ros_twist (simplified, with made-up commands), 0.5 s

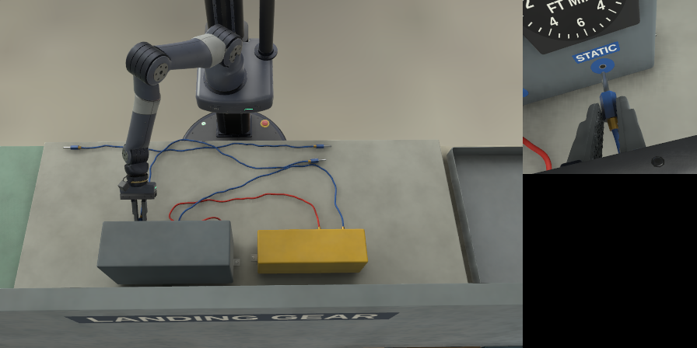R 590 -276 56, 76 1 -65, 0 -100 0, 16. Base. Camera 1144 110 1547, -43 1 -90, 1 100 1

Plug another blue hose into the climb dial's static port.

twist: {linear: {x: 0.011, y: -0.001, z: -0.012}, angular: {x: 0.00, y: 0.00, z: 0.02}}
gripper: {position: 0.000}
cmd_vel: {linear: {x: 0.000, y: 0.000}, angular: {z: 0.000}}
